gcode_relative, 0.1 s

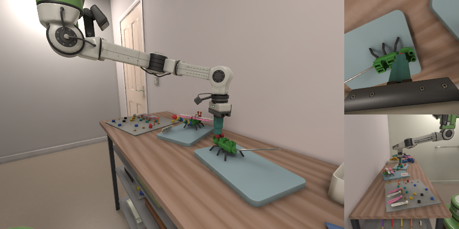R 805 -340 104, 0 0 -100, 38 93 0, 0. Base. Camera 306 -750 325, 54 81 -23, 83 -55 -1

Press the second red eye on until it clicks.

G91 G1 X0.0 Y0.0 Z0.0 A0.0 B0.0 C0.0 S0.1
